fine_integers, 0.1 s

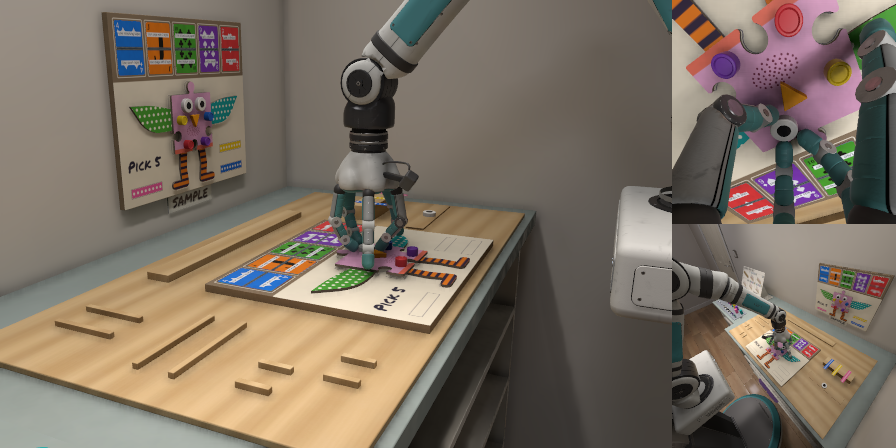R 527 -19 43, 0 0 -100, 100 8 0, 27, tips 0 -21 146, 95 -31 143, 12 18 146, -13 18 146, -89 -29 145. Base. Camera 174 867 336, 40 -88 -27, -91 -42 0
52712,-1921,4310,21220,23094,-21,2737,0,-2138,14580,9478,-3076,14305,1199,1826,14590,-1274,1773,14605,-8917,-2917,14492,0,0,0

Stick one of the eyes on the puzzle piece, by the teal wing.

52688,-1923,4262,21219,23095,-19,3317,0,-2538,14680,9445,-3060,14324,1288,1974,14623,-1387,1975,14633,-8930,-2912,14483,-2,-13,1
